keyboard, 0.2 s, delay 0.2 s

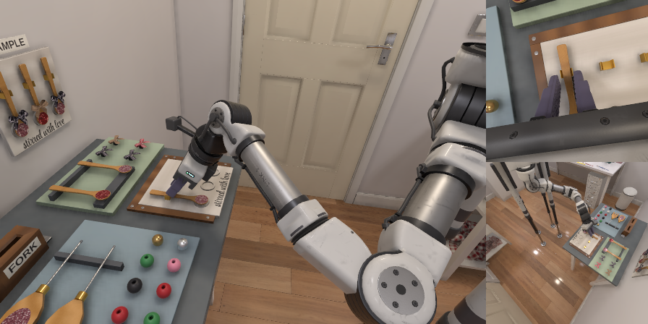R -130 410 479, -54 84 8, 13 0 99, 20. Base. Camera 452, 4 57 82, 100 -7 0

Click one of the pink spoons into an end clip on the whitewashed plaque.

> x20
